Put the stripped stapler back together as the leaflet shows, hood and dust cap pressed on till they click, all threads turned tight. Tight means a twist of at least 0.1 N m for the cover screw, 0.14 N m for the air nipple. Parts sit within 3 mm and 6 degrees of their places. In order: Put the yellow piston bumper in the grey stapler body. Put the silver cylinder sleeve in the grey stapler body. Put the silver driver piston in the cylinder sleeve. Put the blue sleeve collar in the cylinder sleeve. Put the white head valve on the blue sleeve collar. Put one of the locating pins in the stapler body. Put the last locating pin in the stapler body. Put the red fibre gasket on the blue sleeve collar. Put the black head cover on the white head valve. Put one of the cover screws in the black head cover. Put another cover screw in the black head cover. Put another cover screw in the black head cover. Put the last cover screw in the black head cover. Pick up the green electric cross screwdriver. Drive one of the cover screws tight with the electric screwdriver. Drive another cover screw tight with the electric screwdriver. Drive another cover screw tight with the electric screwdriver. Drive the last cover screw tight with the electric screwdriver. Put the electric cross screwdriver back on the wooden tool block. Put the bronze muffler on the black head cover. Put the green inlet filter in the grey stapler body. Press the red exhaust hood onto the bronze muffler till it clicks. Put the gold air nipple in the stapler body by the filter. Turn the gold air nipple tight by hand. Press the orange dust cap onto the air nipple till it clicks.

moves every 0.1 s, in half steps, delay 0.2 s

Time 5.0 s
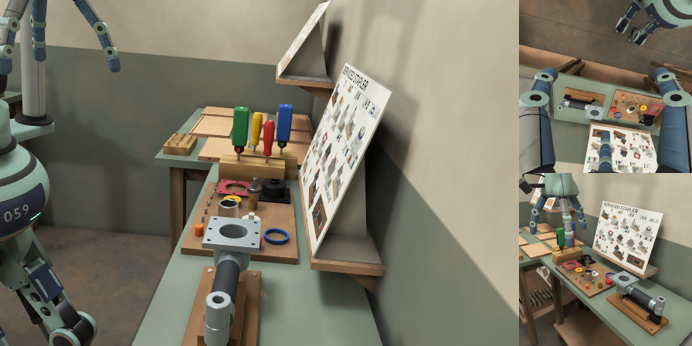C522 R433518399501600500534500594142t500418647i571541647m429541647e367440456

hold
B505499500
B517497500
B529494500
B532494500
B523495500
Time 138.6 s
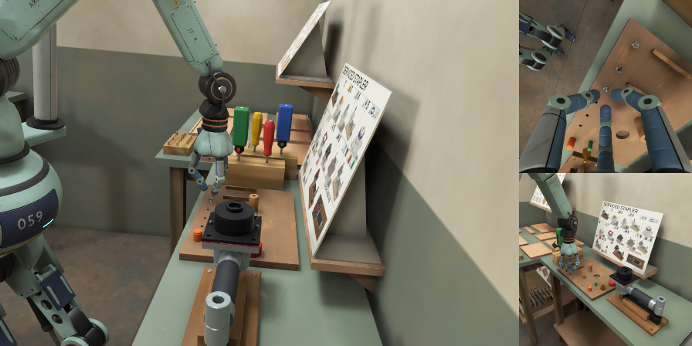C522 R484600479499600500600501494019t500482646i516509646m485509646e435467461

hold
hold
hold
R500506500
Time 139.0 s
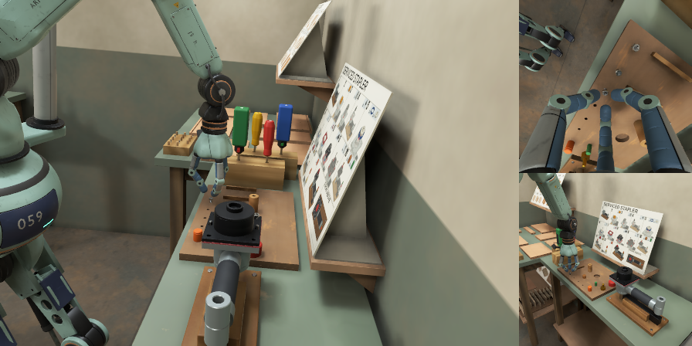C522 R484601479500600500600500494019t500482646i516509646m485509646e436468462

R499512499
R499518499
R500520500
R500518500
R500514500
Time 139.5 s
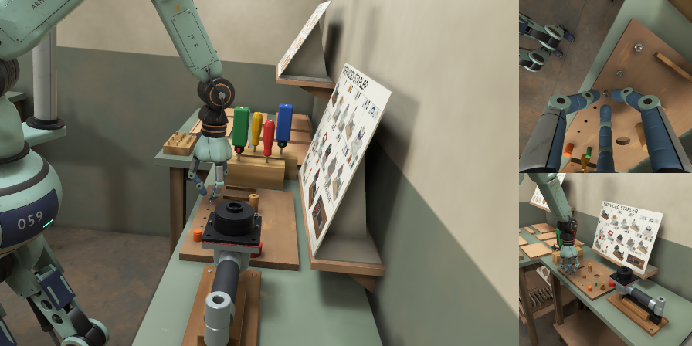C522 R484603479500600500600500495019t500482646i516509646m485509646e437469462

R500508500
R500504500
R500502500
hold
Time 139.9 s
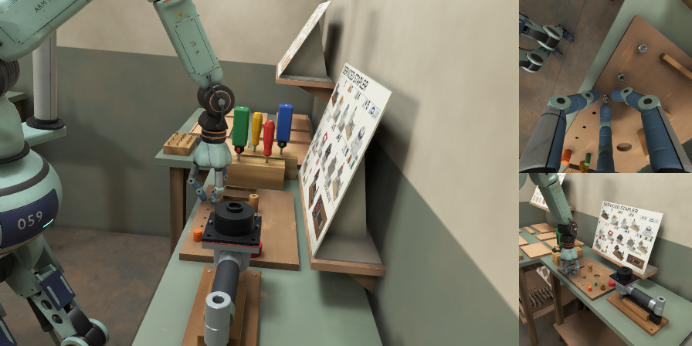C522 R484607479500600500600500495019t500482646i516509646m485509646e439471462

Rt500504500i496498500m504498500
hold
Ri496498500m504498500
Rt500504500i496497500m504497500
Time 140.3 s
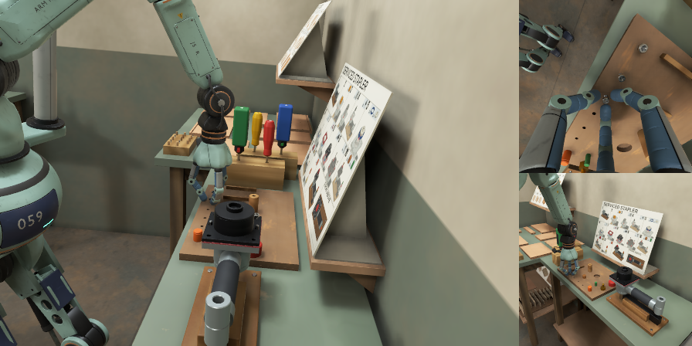C522 R484607479500600500600500495016t500484646i514508647m486508646e439471462

Ri496497500m504497500
Rt500504501i496497500m504497500
Rt500501499i496498498m503498498
Rt500505497i492496495m508496495
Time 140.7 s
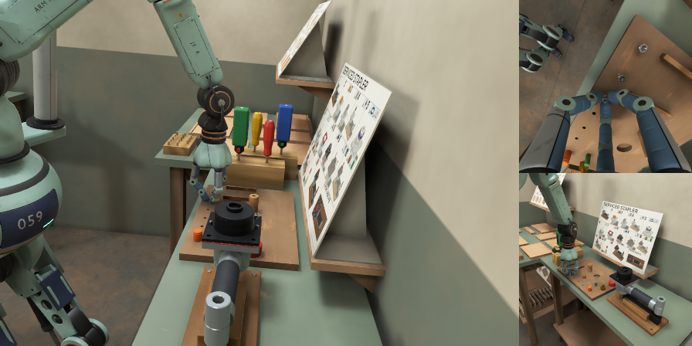C522 R484607479500600500600500495008t500488647i511506647m490506647e439471462

Rt500509495i488493492m512493492
Rt500509495
Rt500509495
hold
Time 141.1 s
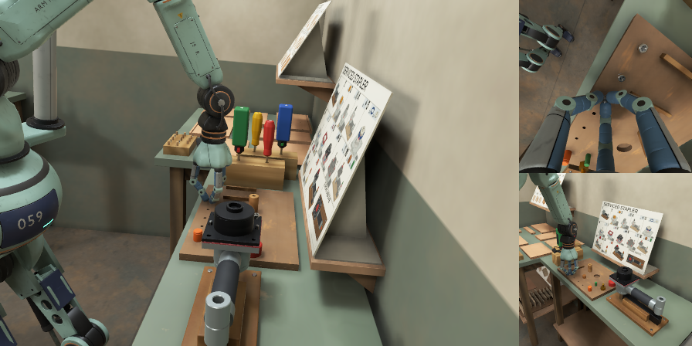C522 R484607479500600500600500495006t500488646i509505646m491505646e439471462

hold
R500476500
R501450496
R506442480500498500500
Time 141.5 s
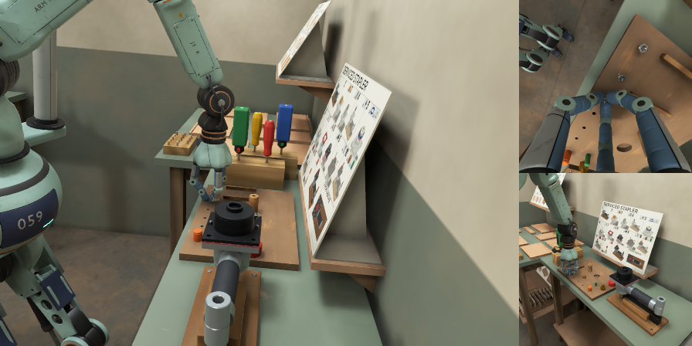C522 R484606479500600500600500495005t500488646i509505646m491505646e439471462

R511446460500496500500
R519442439500494500500
R522438422499492501500
R523440415499492501500
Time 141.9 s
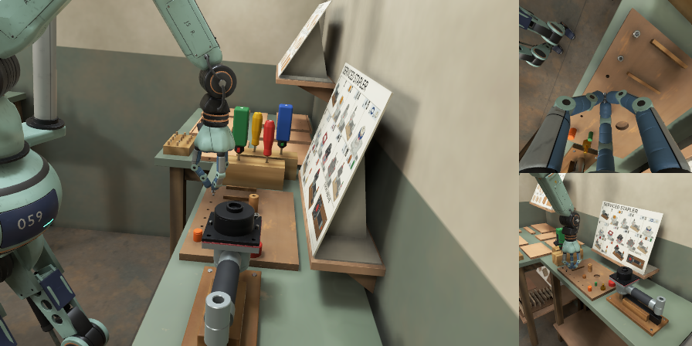C522 R486594472500600500600500497005t500488646i509505646m491505646e433464458

R524444414500494500500
R526446412500494500500
R527446411499492501500
R529448410499492501500
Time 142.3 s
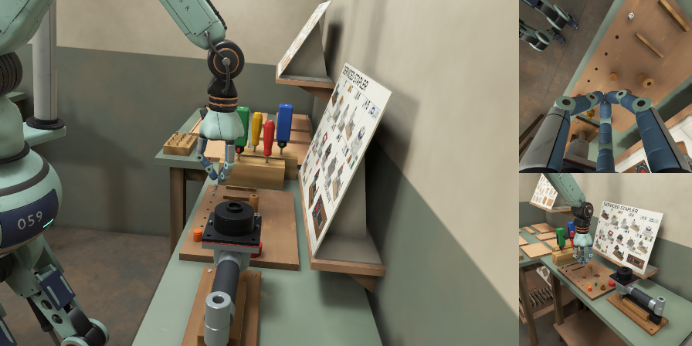C522 R491580454500600501600500502005t500488646i509505646m491505646e427459449

R529450407499494501500
R526454407500494500500
R527458408500492500500i491493494m510493494
R527460405497492500500
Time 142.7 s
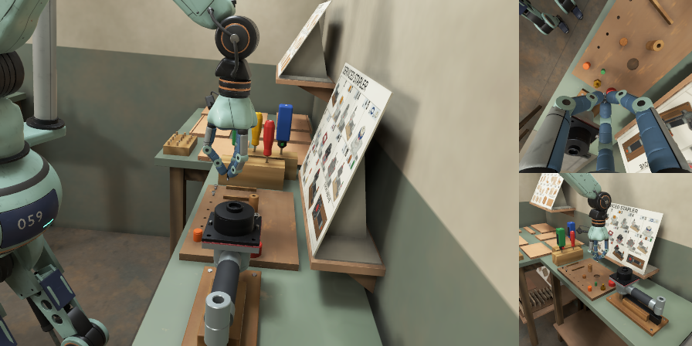C522 R497569433499600501600500508005t500488646i509505646m491505646e425458442

R529464401497494500500
R530472403500494500500
R530480400500492500500
R529498404499494499500
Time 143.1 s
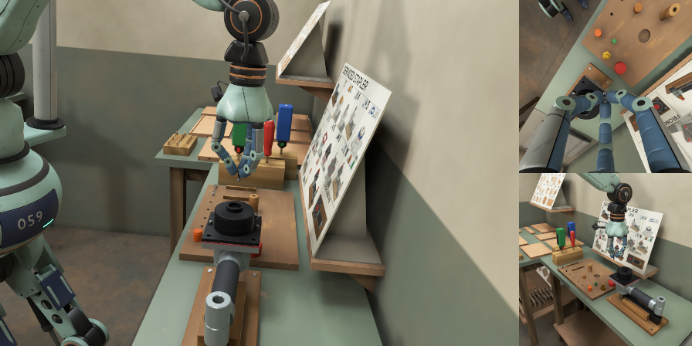C522 R503560411500600501599500513005t500488646i509504646m491505646e427460434

R527518408499494499500
R519546434497494500500
R512566458497494500500
R507560482
